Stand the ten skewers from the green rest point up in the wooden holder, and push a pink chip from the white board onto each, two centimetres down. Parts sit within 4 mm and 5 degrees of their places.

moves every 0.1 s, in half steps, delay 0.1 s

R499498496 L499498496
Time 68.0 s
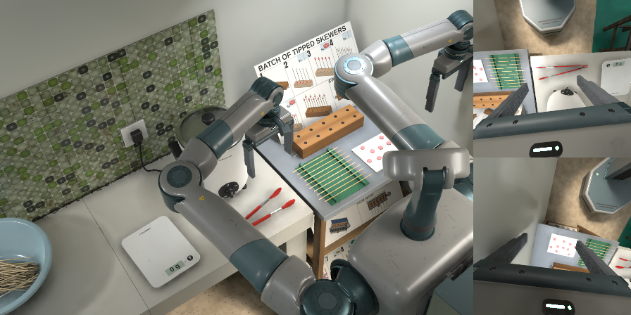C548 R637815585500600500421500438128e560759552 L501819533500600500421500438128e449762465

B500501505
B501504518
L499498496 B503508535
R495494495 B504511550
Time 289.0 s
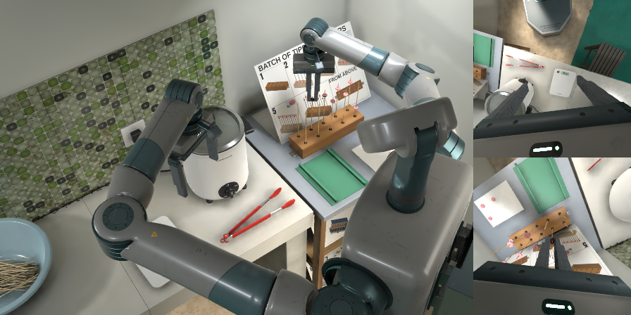C548 R539834615500600501400499506011e607780565 L455782492500600500447500415128e429725412

hold
hold
hold
R500520494
R500524494
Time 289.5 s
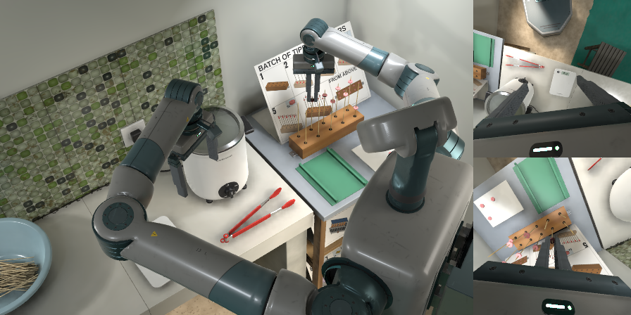C548 R539834615500600501400500506011e607780565 L455782492500600500447500415128e429725412

hold
hold
hold
hold
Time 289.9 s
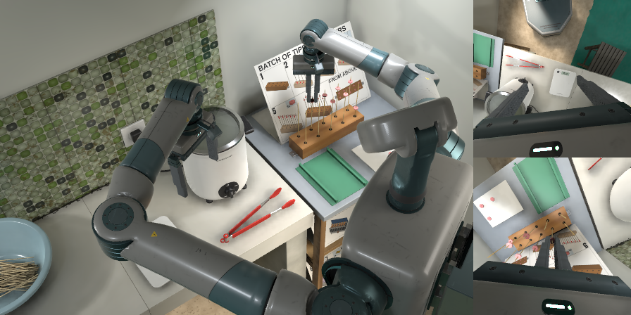C548 R539835615500600501400500506011e607780565 L455782492500600500447500415128e429725412

hold
hold
hold
R501460496e494480510
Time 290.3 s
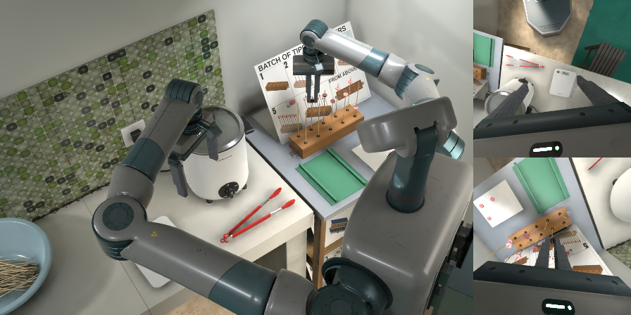C548 R539835615500600501400500506011e607780565 L455782492500600500447500415128e429725412

R503414495e499452519
R511408495501496502500e519440518
R525440487504492505500e543452507
R550480478505484509500e581458492
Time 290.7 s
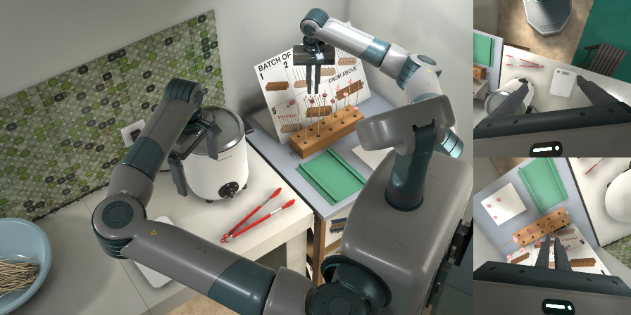C548 R540824615500600501400500505011e609774567 L455782492500600500447500415128e429725411

R569498473506476513500e610444484
R586508472506470513500e629404479
R592514471505466511500e621358479
R598526473505462509500
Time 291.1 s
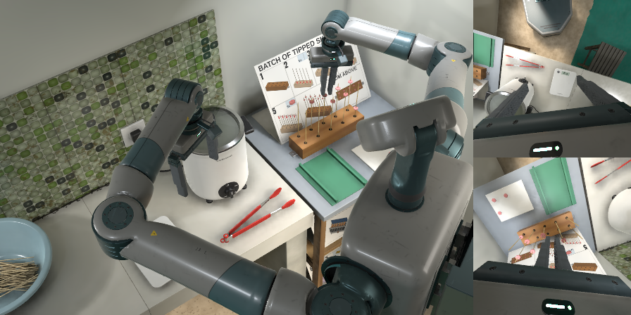C548 R552825611493600504401493491011e627763565 L455782492500600500447500415128e429725411

R605540475504458505500
R609556480501456502512
R609570491499456498500
R608582499498458494500
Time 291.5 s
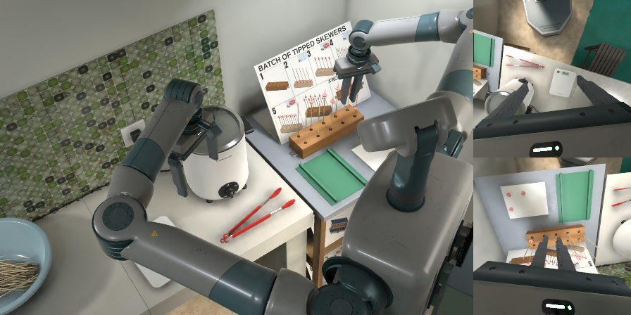C548 R569833607489599503406491466023e641733561 L455782492500600500447500415128e429725411

R603592505500460492500
R602596507500460492500
R598596508502460491500
R598594508502460491500
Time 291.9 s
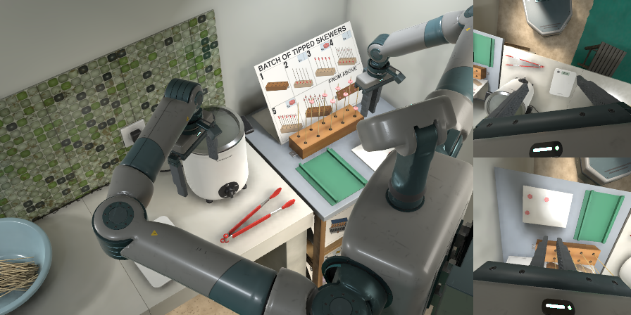C548 R587849609493600500417494444023e641730561 L455782492500600500447500415128e429725411

R597594506502460491500
R591588506502462491500
R583578506502466493500
R566562505501472496500
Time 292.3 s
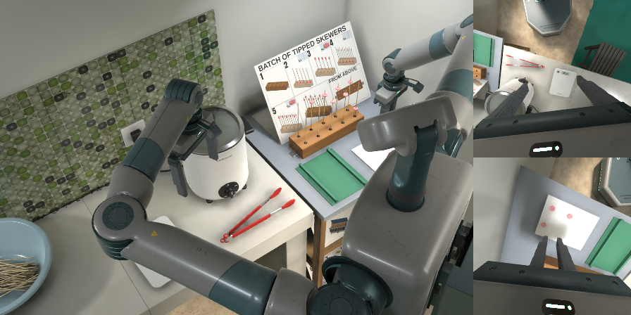C548 R603865610498600500433498426023e642737561 L455782492500600500447500415128e429725411

R548542501501480496500
R531526500501488496500
R514510498501494498500
hold
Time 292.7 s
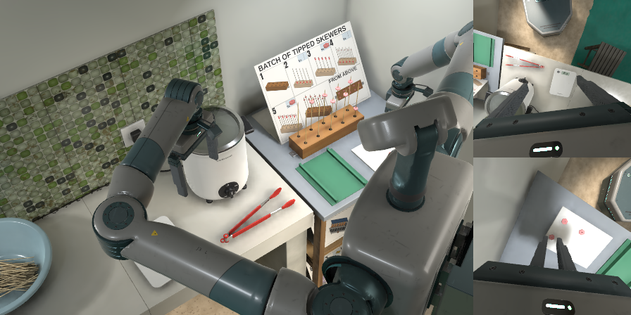C548 R611873611500600499442499419023e642743561 L455782492500600500447500415128e429725411

hold
hold
hold
hold
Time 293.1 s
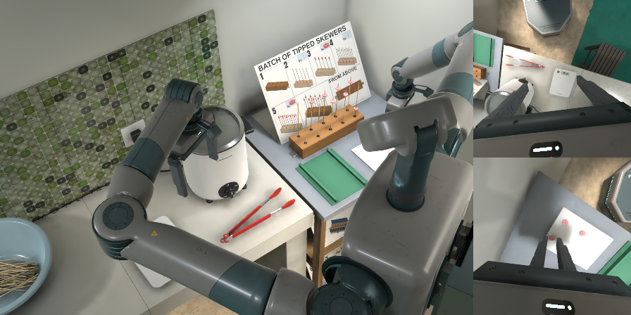C548 R612874611500600500442500418023e642743561 L455782492500600500447500415128e429725411

hold
R501498498
R501504498
R501514498500502500500
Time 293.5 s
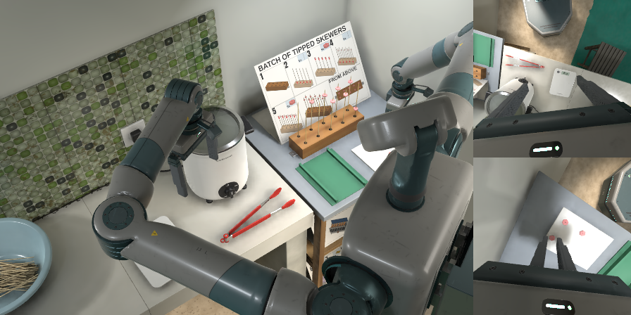C548 R612874611500600500442500418023e642743561 L455782492500600500447500415128e429725411

R501522498
R501526498
R501524498502502499500
R501518498
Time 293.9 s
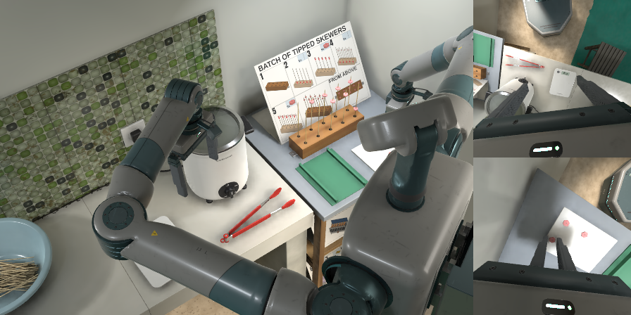C548 R612878611500600499441500419023e641747561 L455782492500600500447500415128e429725411

hold
hold
R499498496
R499498496500500500496
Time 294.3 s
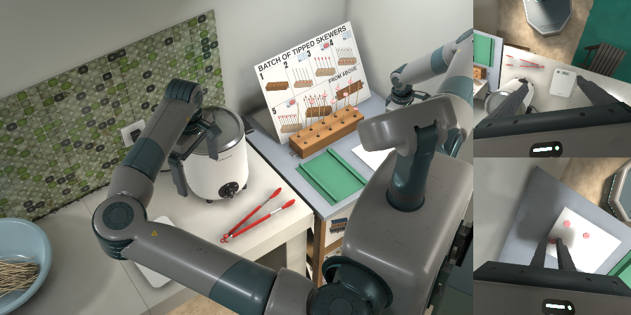C548 R612880612500600500441500419023e641749561 L455782492500600500447500415128e429725411

hold
R501498498500500500496
R501496498501500502496
R501496498501500502496
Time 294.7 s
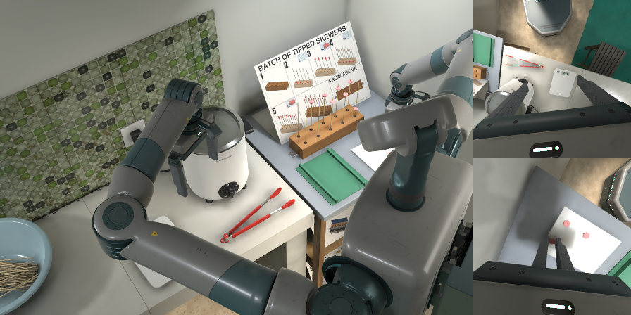C548 R612880611500600500441500419016e641750561 L455782492500600500447500415128e429725411

R501496498500500500496
hold
R499498498500500500496
R499498498500500500505
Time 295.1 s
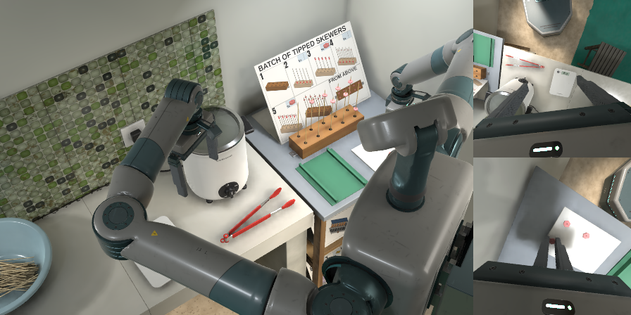C548 R612880611500600500441500419015e641749561 L455782492500600500447500415128e429725411

hold
hold
hold
hold
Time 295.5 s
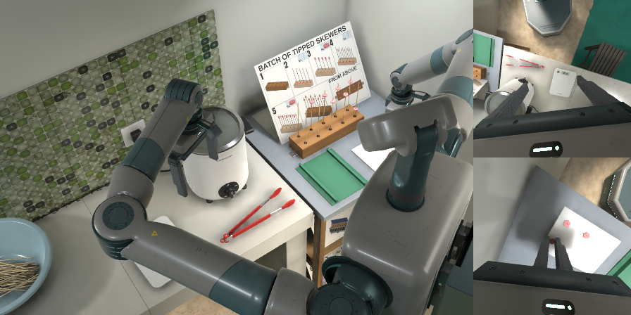C548 R612880611500600500441500419015e641750561 L455782492500600500447500415128e429725411

hold
hold
hold
hold
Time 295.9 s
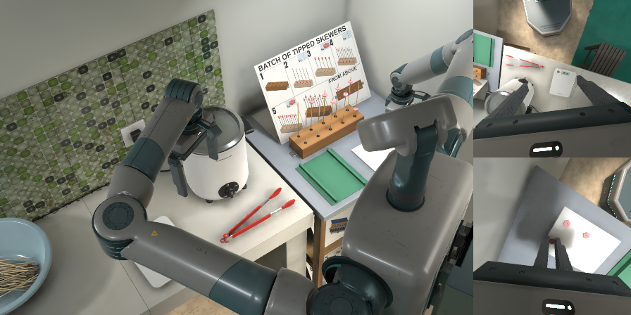C548 R612880611500600500441500419015e641750561 L455782492500600500447500415128e429725411

hold
hold
hold
hold
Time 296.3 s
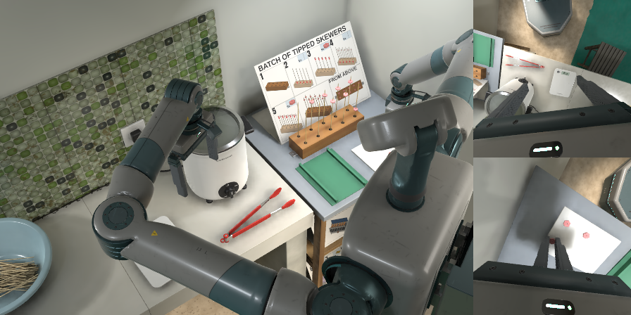C548 R612880611500600500441500419015e641750561 L455782492500600500447500415128e429725411

hold
hold
hold
hold
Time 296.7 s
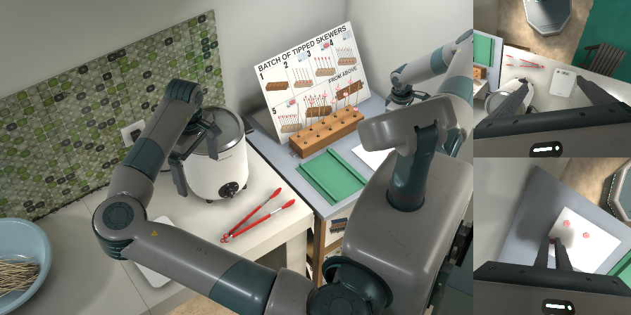C548 R612880611500600500441500419015e641750561 L455782492500600500447500415128e429725411

hold
R501496498
R501490496
R497480497500502500500
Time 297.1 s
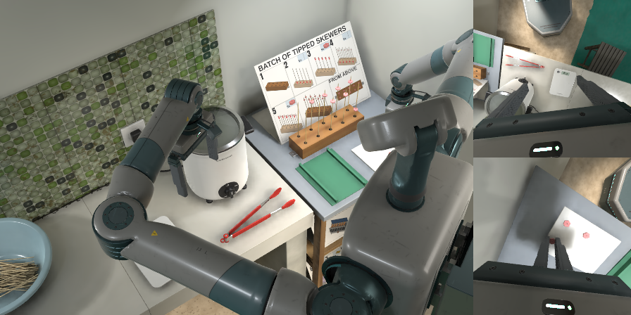C548 R612880611500600500441500419015e641750561 L455782492500600500447500415128e429725411

R486464495501508502500
R471446493501514502500
R450424491501526504500
R428410487500536506500
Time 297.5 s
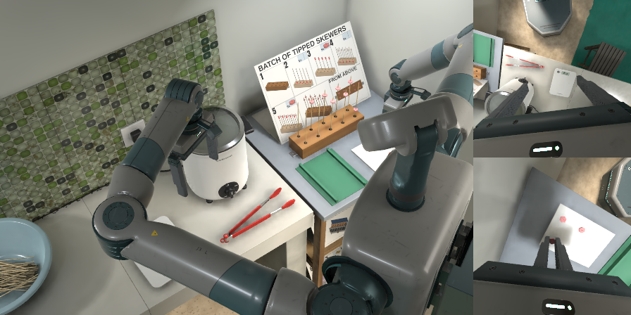C548 R609874611499600500436500423015e641745561 L455782492500600500447500415128e429725411

R411398485500546508500
R400394482498552509500
R395392481499554511500
R395392479499554511500
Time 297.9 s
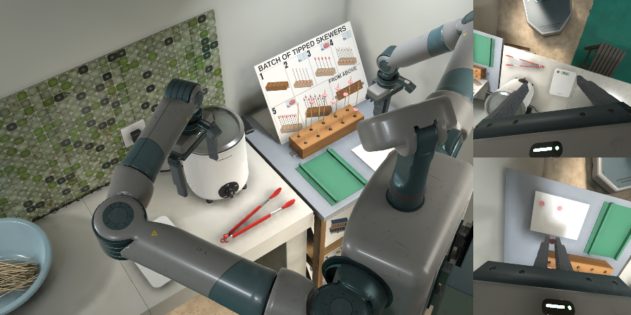C548 R593856609495600501418497443015e642734561 L455782492500600500447500415128e429725411

R395392481499554511500
R392396484499556511500
R387402490498556509500
R386412494499554504500
